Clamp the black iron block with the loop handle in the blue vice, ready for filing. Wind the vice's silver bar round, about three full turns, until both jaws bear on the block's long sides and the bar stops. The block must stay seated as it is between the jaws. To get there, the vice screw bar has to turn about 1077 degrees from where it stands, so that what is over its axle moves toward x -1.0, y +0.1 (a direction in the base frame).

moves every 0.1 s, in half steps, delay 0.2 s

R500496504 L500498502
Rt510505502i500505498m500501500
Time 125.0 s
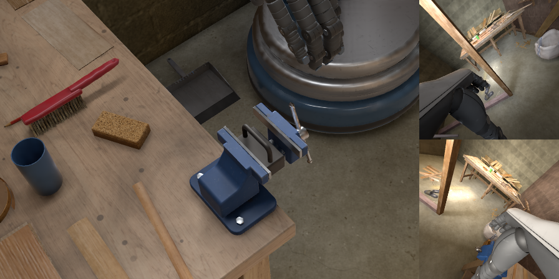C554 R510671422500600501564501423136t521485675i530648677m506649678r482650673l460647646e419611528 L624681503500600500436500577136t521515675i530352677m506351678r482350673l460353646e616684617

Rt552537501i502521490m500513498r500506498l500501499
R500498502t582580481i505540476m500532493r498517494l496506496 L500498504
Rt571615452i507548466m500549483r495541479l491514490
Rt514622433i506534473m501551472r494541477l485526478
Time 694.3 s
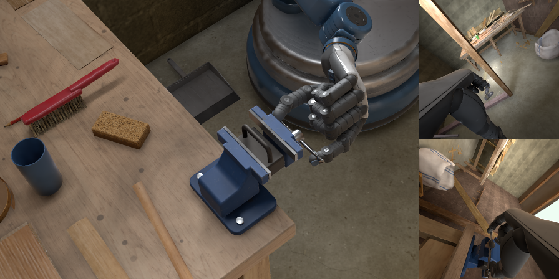C554 R511725405422504438561482423044t490525670i529620679m509562605r486557593l470555585e489680555 L624681503500600500436500577136t521516675i530352677m506351678r482350673l460353646e615683617

R488488499475494497500
Ri469533488
R488488499475496497500
hold
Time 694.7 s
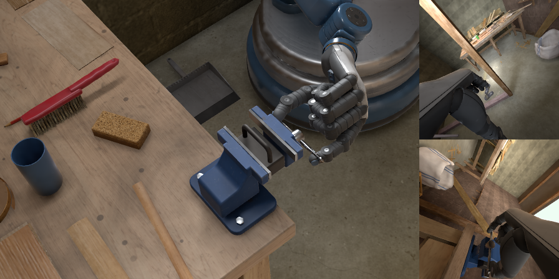C554 R511725405422503438561481423044t490526670i529620679m509562605r486557593l470555585e489680555 L624681503500600500436500577136t521516675i530352677m506351678r482350673l460353646e615683617

R488488499475494497500
R490488499475494495500t532473502
R490488499475496495500t531473502
R488488499475496495500t532474503i469533488
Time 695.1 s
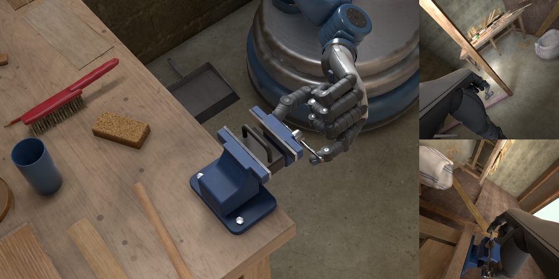C554 R511725405422503438561480423044t490525670i529620679m509562605r486557593l470555585e489680554 L624681503500600500436500577136t521516675i530352677m506351678r482350673l460353646e615683617

Rt531474503
R488488499473496495500t532473503
hold
R488488499473496495500t531474502i469532488
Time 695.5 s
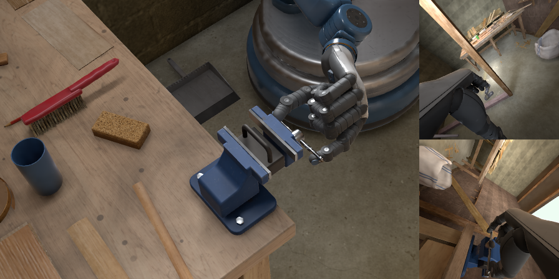C554 R511725405422503438561479423044t491525670i530620679m509562605r486557593l470555585e489680554 L624681503500600500436500577136t521516675i530352677m506351678r482350673l460353646e615683617

Rt532473502
hold
R490490499473496495500t531473503
Rt531474502
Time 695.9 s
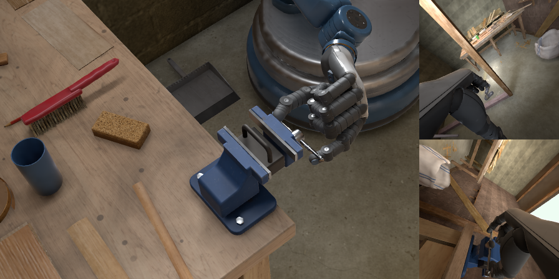C554 R511725405422503437561477424044t491525670i530620679m509562605r486557593l470555585e489680554 L624681503500600501436500577136t521516675i530352677m506351678r482350673l460353646e615683617

Rt532474502
R488490499473496495500
Rt530474503
R488490499473496495500t532473503
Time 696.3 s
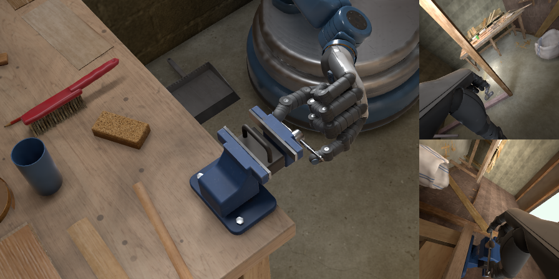C554 R511725405422503437560476424044t491525670i530620679m509562605r486557593l470555585e489680553 L624681503500600500436500577136t521516675i530352677m506351678r482350673l460353646e615683617

Rt531474503
R488490501473496495500t532475503
R488490501473496495500t532474503
R488490499473496495500t531474502
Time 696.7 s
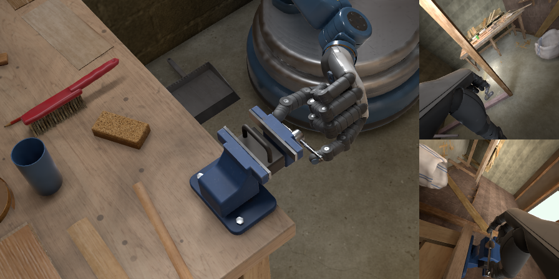C554 R511725405422502437560474424044t491525670i530619679m509562605r486557593l470555585e489680553 L624681503500600500436500577136t521516675i530352677m506351678r482350673l460353646e615683617

R488490499473496495500t532474502
R488490499473496495500
Rt531474503
R488490499473496495500t532475503i469533488
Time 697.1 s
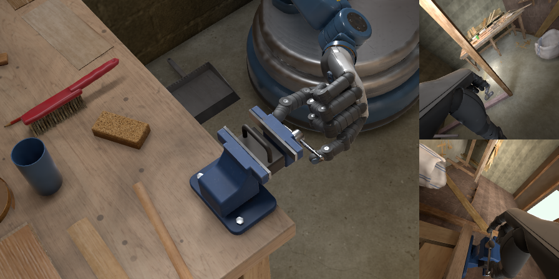C554 R511725405422502437560473425044t491525670i530620679m509562605r486557593l470555585e489680553 L624681503500600500436500577136t521516675i530352677m506351678r482350673l460353646e615683617

R488490501473496493500t531475503
R488490501473496493500t532474503
Rt531474503
R488490499473496495500
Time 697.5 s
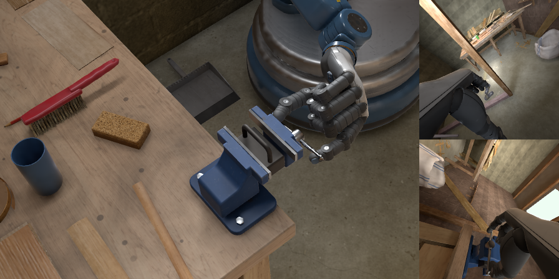C554 R511725405422503437560471425044t491526670i530620679m509562605r486557593l470555585e489680552 L624681503500600500436500577136t521516675i530352677m506351678r482350673l460353646e615683617

Rt532474503
R488490499471496495500t531474502
Rt532473503
R488490499473496493500t530474502
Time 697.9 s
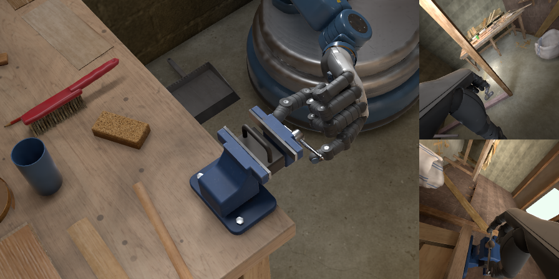C554 R511725405422502437559470425044t491525670i530620679m509562605r486557593l470555585e489680552 L624681503500600500436500577136t521516675i530352677m506351678r482350673l460353646e615683617

Rt532474503
R488490499473496493500t530474503i468533488
Rt532474503
R488490499471496493500t530473503
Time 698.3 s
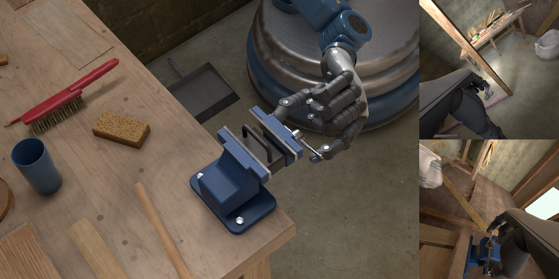C554 R511725405422502437559469426044t491526670i530620679m509562605r486557593l470555585e489680552 L624681503500600500436500577136t521516675i530352677m506351678r482350673l460353646e615683617

Rt532474503
Rt530474503
R488490501473496495500i468534488
R488490501471496493500t532473503
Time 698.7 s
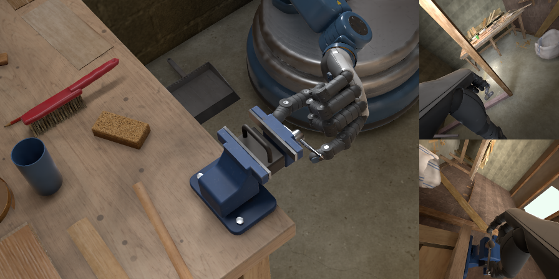C554 R511725405422502437559467426044t491525670i530620679m509562605r486557593l470555585e489680551 L624681503500600500436500577136t521516675i530352677m506351678r482350673l460353646e615683617

Rt530473502
R490490499t532473502
R490490499473496493500t530473502
R490490499471498493500t532472503i468533488
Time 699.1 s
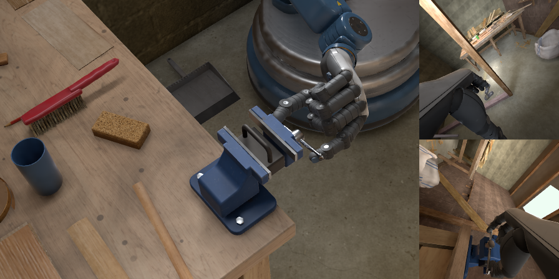C554 R511725405422502437558465427044t491526670i531620679m509562605r486557593l470555585e489680551 L624681503500600501436500577136t521516675i530352677m506351678r482350673l460353646e615683617

Rt530474503
Rt532473503
R488490499473496491500t530473502i468532488
R488490499471496491500t532473502
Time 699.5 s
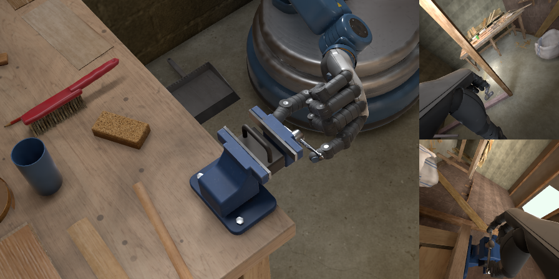C554 R511724405422501437558465427044t492526671i531620679m509562605r486557593l470555585e489680550 L624681503500600500436500577136t521516675i530352677m506351678r482350673l460353646e615683617

R488492499471496491500t530473502
R490492499t532473503
Rt530473503
Rt532473503
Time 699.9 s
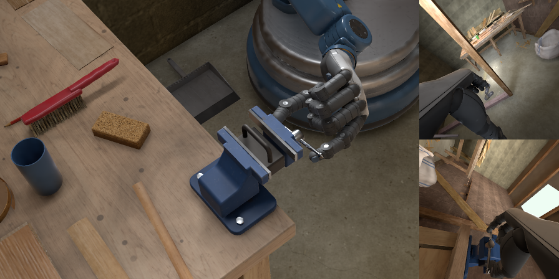C554 R511724405422501437558463428044t492526670i531620679m509562605r486557593l470555585e489680550 L624681503500600500436500577136t521516675i530352677m506351678r482350673l460353646e615683617

Rt530473502
Rt532473502
Rt530473502
R490492499473496491500t532473502
Rt529474502
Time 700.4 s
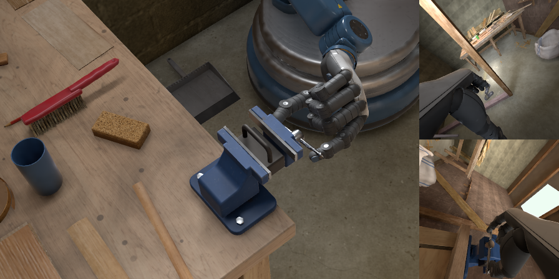C554 R511724405422500437558463428044t493526670i531620679m509562605r486557593l470555585e490680550 L624681503500600501436500577136t521516675i530352677m506351678r482350673l460353646e615683617

R490492499473496491500t527474502
R490492499473496489500t525474502
hold
Rt532473503
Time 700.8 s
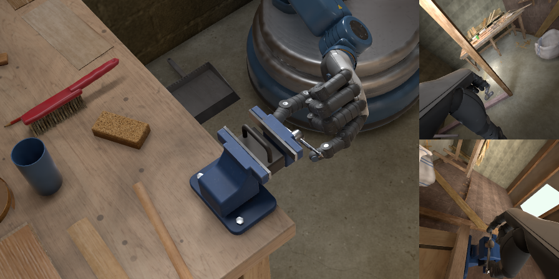C554 R511724405422500437558462428044t493526670i531620679m509562605r486557593l470555585e490680549 L624681503500600500436500577136t521516675i530352677m506351678r482350673l460353646e615683617

R490492499473496491500t530474502
R490494499471496491500t532474502
Rt529474502
R490492499473496491500t532474502
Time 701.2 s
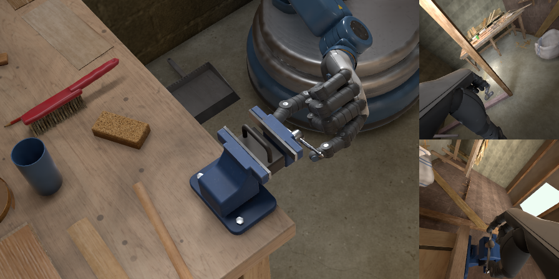C554 R511724405422501437557460428044t493525671i531620679m509562605r486557593l470555585e490680549 L624681503500600500436500577136t521516675i530352677m506351678r482350673l460353646e615683617

R490492499473496489500t529473502
Rt532474502
R490494499471498491500t529473503
Rt532473503i468532488
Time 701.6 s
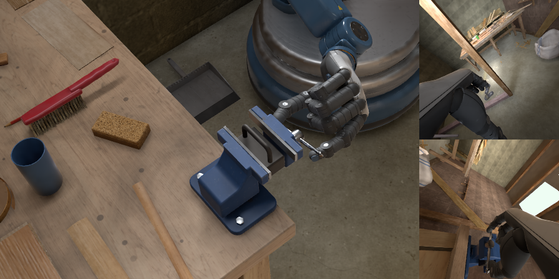C554 R511724405422501437557459429044t493526670i531620679m509562605r486557593l470555585e490680549 L624681503500600500436500577136t521516675i530352677m506351678r482350673l460353646e615683617

R490494499471498491500t530475502
Rt532473502
R490494499473496489500t530474502
R490494499471496489500t532474503
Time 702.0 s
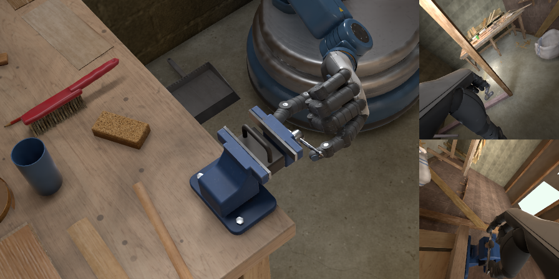C554 R511724404422500437557458429044t493525670i531620679m509562605r486557593l470555585e490680548 L624681503500600500436500577136t521516675i530352677m506351678r482350673l460353646e615683617

R490494499471496489500t529473503
Rt532473503
R490494499473498491500t529474502i467533488
R490494501471498491500t532474502
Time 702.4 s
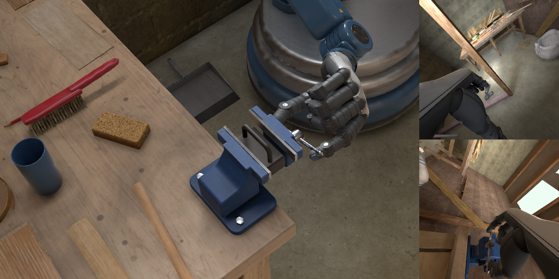C554 R511724404422500437556456430044t492525670i531620679m509562605r486557593l470555585e490680548 L624681503500600500436500577136t521516675i530352677m506351678r482350673l460353646e615683617

Rt529474502
R490494499471496489500t531473503i467533488
Rt529474502
Rt531473503
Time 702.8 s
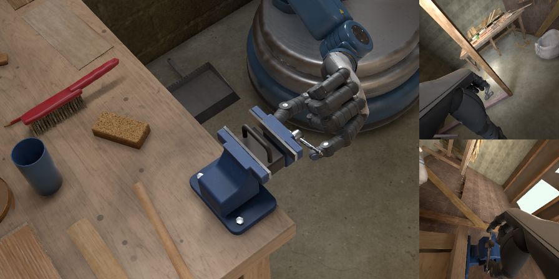C554 R511724404422500437556455430044t493526670i531620679m509562605r486557593l470555585e491680548 L624681503500600501436500577136t521516675i530352677m506351678r482350673l460353646e615683617

R490494499471498491500t529474502
R490494499t531473503
Rt529474502
R490494499471496489500t531473503
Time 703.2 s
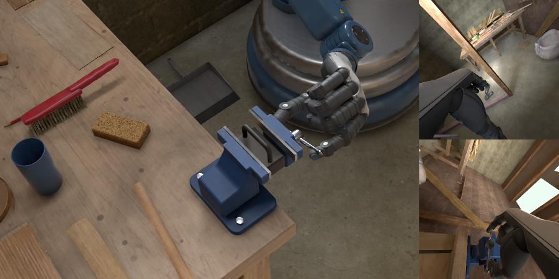C554 R511724404422500437555453431044t493526670i531620679m509562605r486557593l470555585e491680547 L624681503500600500436500577136t521516675i530352677m506351678r482350673l460353646e615683617

Rt529474502i467534488
R490494499471496489500t531473503
Rt529474502
R490494499471498489500t532473502
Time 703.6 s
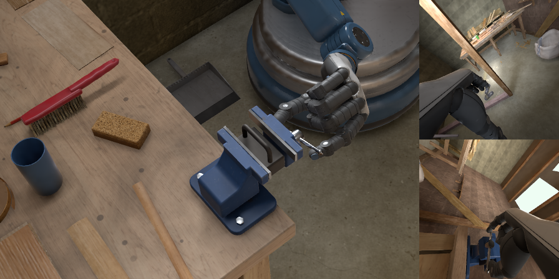C554 R511724404422500437555452432044t492526670i531620679m509562605r486557593l470555585e491680547 L624681503500600500436500577136t521516675i530352677m506351678r482350673l460353646e615683617

Rt529474502
Rt531473502i467533487
R490494499471498489500t529473503
Rt531473503
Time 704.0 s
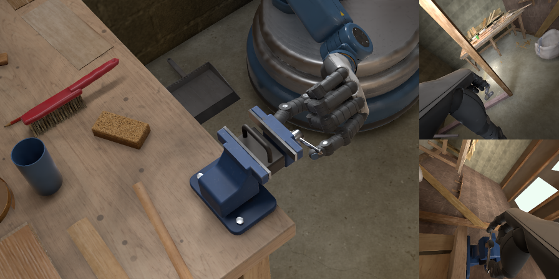C554 R511724405422500437555451432044t493526670i531621679m509562605r486557593l470555585e491680546 L624681503500600500436500577136t521516675i530352677m506351678r482350673l460353646e615683617

R490494499471498489500t529474503i467532488
Rt532474503
R490494499470496487500t529473502
Rt531473503
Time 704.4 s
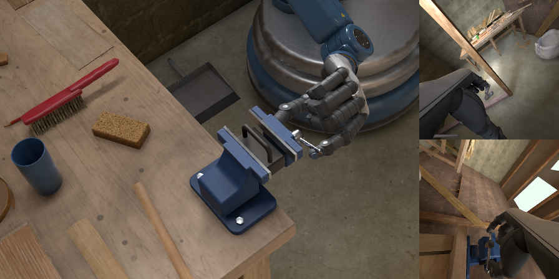C554 R511724404422499438554450432044t493526670i531620679m509562605r486557593l470555585e492680546 L624681503500600500436500577136t521516675i530352677m506351678r482350673l460353646e615683617

Rt529473502
R490494499471498489500t532473503
Rt529473502
R490494499471498489500t532473502
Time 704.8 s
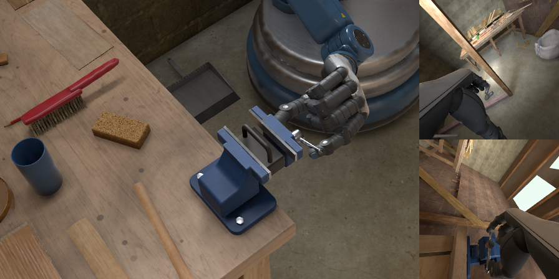C554 R511724404422500437554449433044t493526671i531620679m509562605r486557593l470555585e492680546 L624681503500600500436500577136t521516675i530352677m506351678r482350673l460353646e615683617

Rt529474502
R490494499470498487500t532473502
Rt529473502i468532488
R490494499470496487500t532473503
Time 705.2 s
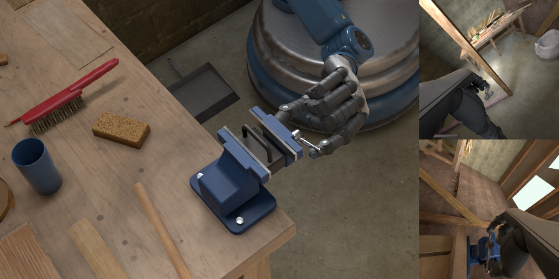C554 R511724404422499438554448434044t493526670i531620679m509562605r486557593l470555585e492680545 L624681503500600500436500577136t521516675i530352677m506351678r482350673l460353646e615683617

Rt529473503
R490494499471498489500t532473503
R490494501469498489500t530474502
Rt532473502
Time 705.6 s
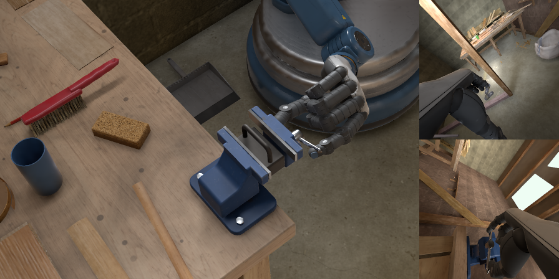C554 R511724404422500437553446434044t492526671i531620679m509562605r486557593l470555585e492680545 L624681503500600500436500577136t521516675i530352677m506351678r482350673l460353646e615683617

R490494499t529473502
R490494499471498489500t531473502
Rt529474502
R490494499471498489500t531472503
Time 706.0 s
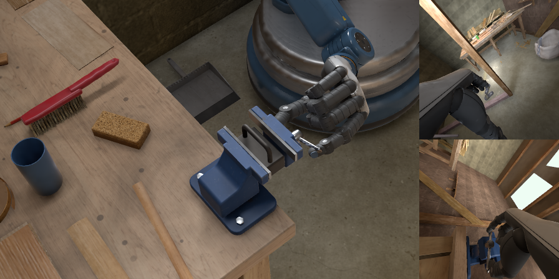C554 R511724404422499438552445435044t493526670i531620679m509562605r486557593l470555585e493681545 L624681503500600501436500577136t521516675i530352677m506351678r482350673l460353646e615683617

R490494499470498487500t529474502
Rt531472503
R490494501470496487500t529474502
Rt531472503
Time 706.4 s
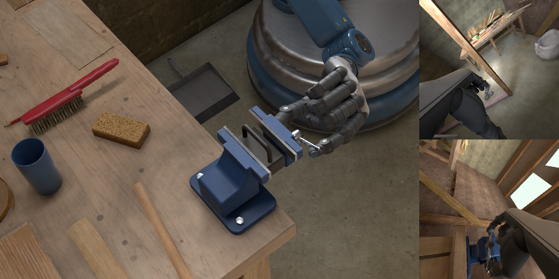C554 R511724404422499438552444436044t493526670i531620679m509562605r486557593l470555585e493681544 L624681503500600500436500577136t521516675i530352677m506351678r482350673l460353646e615683617

R490494499470498487500t529473502
Rt531472503
R490494499469498489500t529473502
R490494499468498487500t531472503
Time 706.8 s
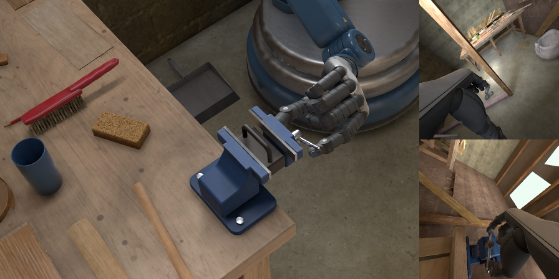C554 R511724404422499438551443436044t493526670i531620679m509562605r486557593l470555585e493681544 L624681503500600500436500577136t521516675i530352677m506351678r482350673l460353646e615683617

Rt529473502i467532488
R490494501470496487500t531472503
Rt529474502
Rt531472503
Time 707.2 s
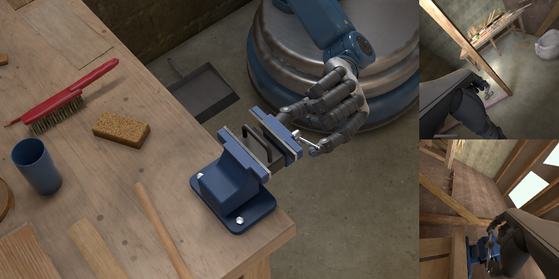C554 R511724404422499438551441437044t493526671i531620679m509562605r486557593l470555585e494681543 L624681503500600500436500577136t521516675i530352677m506351678r482350673l460353646e615683617

R490494501469498489500t529474502
Rt531473502
Rt529473502
Rt531472503i467532488
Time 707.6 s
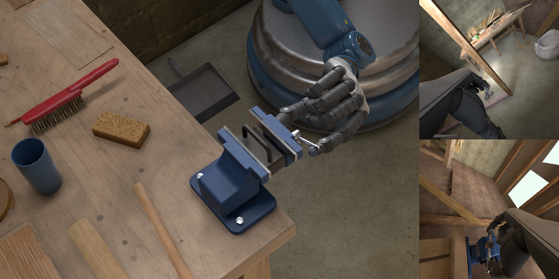C554 R511724404422499438550440438044t493526671i532620679m509562605r486557593l470555585e494681543 L624681503500600500436500577136t521516675i530352677m506351678r482350673l460353646e615683617

Rt529474502
Rt531472503
Rt529473502
Rt526473502i467532488
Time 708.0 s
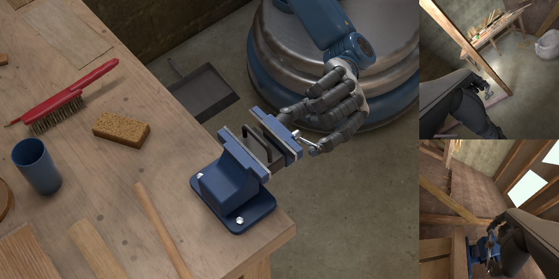C554 R511724404422499438550440438044t493526671i531621679m509562605r486557593l470555585e494681543 L624681503500600500436500577136t521516675i530352677m506351678r482350673l460353646e615683617

R490494499470496487500t524474502
Rt529473502
R492494499470496487500t525474502
R492494499470496487500t530472503
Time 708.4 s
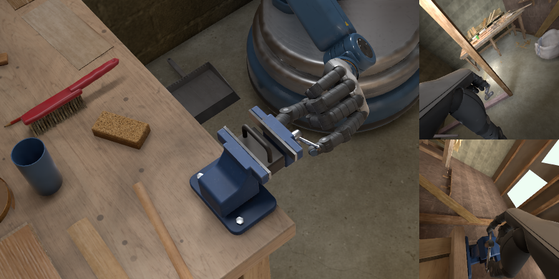C554 R511724404421498438550439438044t494526670i531621679m509562605r486557593l470555585e495681542 L624681503500600500436500577136t521516675i530352677m506351678r482350673l460353646e615683617

Rt525473502
R490494499470496487500t529473502
Rt526473502i467533488
R490494499471498489500t530473502
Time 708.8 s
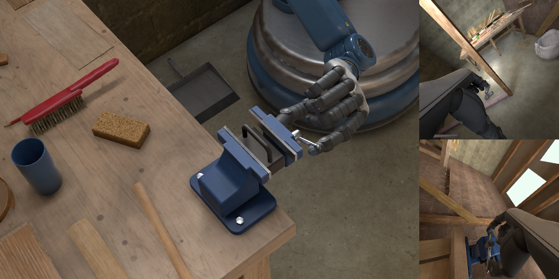C554 R511724404422499438549438439044t493526671i531621679m509562605r486557593l470555585e495681542 L624681503500600500436500577136t521516675i530352677m506351678r482350673l460353646e615683617

R490494499469498489500t528473502
Rt524474502
R492494499470496487500t530472503
R492494499470496487500
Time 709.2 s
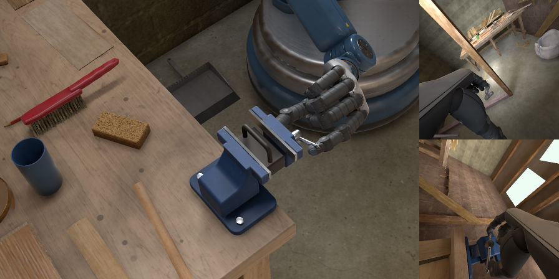C554 R511724404422498438549437440044t494527670i532621679m509562605r486557593l470555585e495681542 L624681503500600500436500577136t521516675i530352677m506351678r482350673l460353646e615683617

R492494499468498487500t527473502
Rt524473502i467532488
Rt529472502
R492494499468498487500t526473502
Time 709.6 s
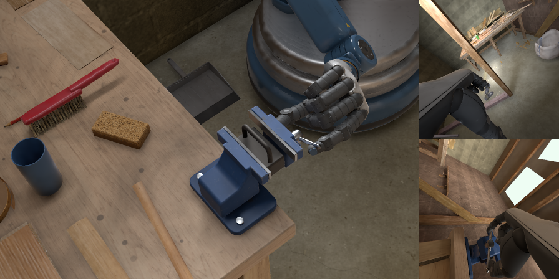C554 R511724404422499438548436441044t493526671i532621679m509562605r486557593l470555585e496681541 L624681503500600500436500577136t521516675i530352677m506351678r482350673l460353646e615683617

Rt524474502
Rt528473502
R492494499470498487500t526473502
R492494499468498487500t524473502
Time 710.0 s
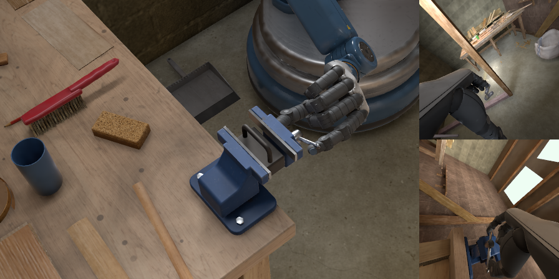C554 R511724404421498438548435441044t493526671i532621679m509562605r486557593l470555585e496681541 L624681503500600500436500577136t521516675i530352677m506351678r482350673l460353646e615683617

Rt528473502
R492494499468498487500t525473502
Rt530473502
Rt528473502
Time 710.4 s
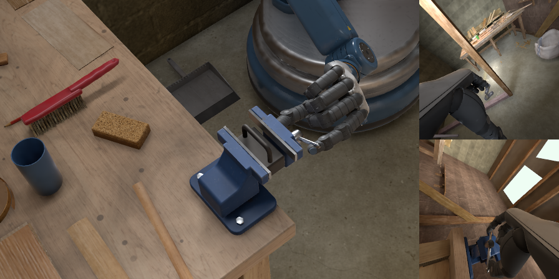C554 R511724404421498438547434442044t493526671i532621679m509562605r486557593l470555585e496681540 L624681503500600500436500577136t521516675i530352677m506351678r482350673l460353646e615683617

R492494499468498487500t525473502
Rt529473502
Rt526473502
R492494499468498487500t524473502
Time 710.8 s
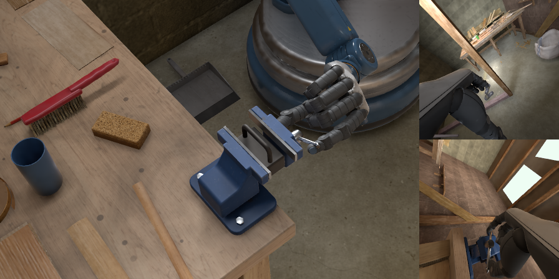C554 R511724404421498438547432443044t493526671i532621679m509562605r486557593l470555585e497681540 L624681503500600500436500577136t521516675i530352677m506351678r482350673l460353646e615683617

Rt530473502i467531488
R492494499468498487500t525473502
Rt531473502
R492494499468498487500t530472502
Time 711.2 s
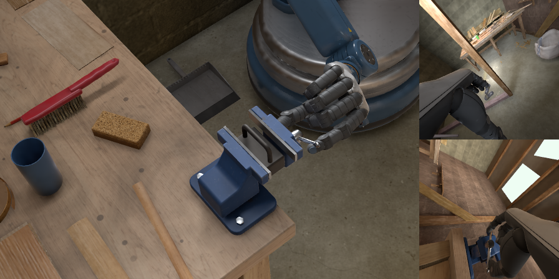C554 R511724404421498438546431444044t493526671i532621679m509562605r486557593l470555585e497681539 L624681503500600500436500577136t521516675i530352677m506351678r482350673l460353646e615683617

Rt525473502
R492494499468498487500t530472502
Rt530473502
Rt525473502
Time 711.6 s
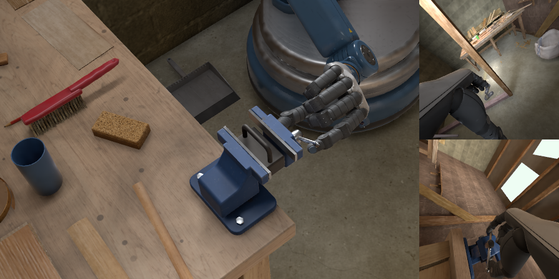C554 R511724404422498438545430445044t493526670i532620679m509562605r486557593l470555585e498681539 L624681503500600500436500577136t521516675i530352677m506351678r482350673l460353646e615683617

R490496499468498487500t531473502
Rt530473502
Rt526474502i467532488
R492496499469500489500t531473503
